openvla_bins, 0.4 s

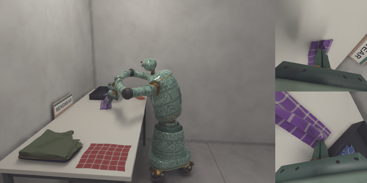R -303 54 2150, -49 85 17, -77 -52 38, 2. L -273 110 1940, -49 78 38, -87 -45 -19, 2. Base. Camera 1436, 0 -97 -25

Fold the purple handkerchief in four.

140 143 133 128 127 132 2 139 142 132 128 126 133 0 128 128 128
